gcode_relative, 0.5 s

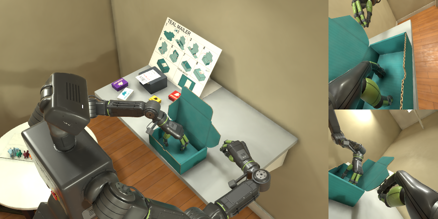R 582 -171 930, 18 71 -68, 17 66 73, 0, tips 15 42 124, 23 50 125, 6 50 125, -10 41 60, -21 40 54. L 502 47 817, 1 0 -100, -58 82 0, 57, tips 15 -10 124, 24 -80 125, 6 -82 125, -10 -40 66, -21 -39 60. Base. Camera -168 -710 2047, 45 55 -70, 77 -64 -1

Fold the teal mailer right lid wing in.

T1 G91 G1 X16.9 Y48.1 Z0.3 A-0.2 B0.3 C-0.6 S0.0
T2 G91 G1 X0.8 Y0.8 Z-2.7 A0.0 B0.0 C0.0 S58.6
T2 M100 (thumb) -0.3 -1.2 -0.1
T2 M100 (index) -0.1 -3.8 -0.9
T2 M100 (middle) 0.5 -1.1 0.3
